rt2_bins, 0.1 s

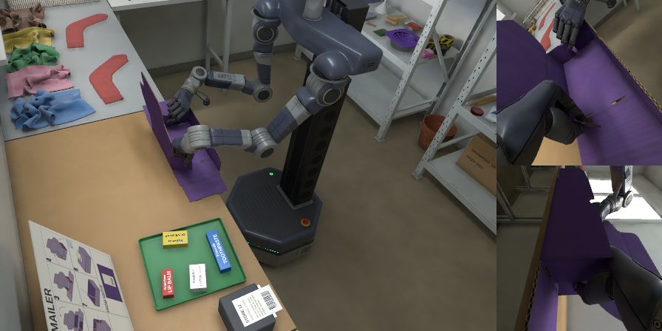R 525 -137 45, 86 10 -50, 11 93 36, 0, tips 16 46 121, 22 57 120, 6 45 75, -10 40 66, -21 39 60. L 539 105 48, 4 0 -100, -9 100 0, 0, tips 7 -33 124, 18 -41 122, 6 -45 63, -10 -43 56, -22 -42 51. Base. Camera 884 1058 1087, -38 -59 -72, -89 45 10

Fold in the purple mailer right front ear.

0 128 128 128 128 128 128 255 128 128 128 128 128 128 128 128 128 128 128 128 128 128 128 128 122 129 128 128 128 255 128 129 128 128 127 128 128 128 128 128 128 128 128 128 128 128 128 128
